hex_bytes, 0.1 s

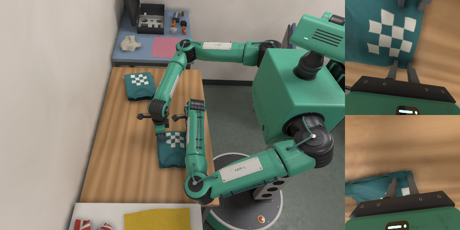R -8 978 692, 8 100 0, -8 1 100, 28. L 130 979 708, -9 100 -1, -6 0 100, 26. Base. Camera 999, 4 76 65, 100 -5 0

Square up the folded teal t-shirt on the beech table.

800800800800800800BD9800800800800800800C33800800800
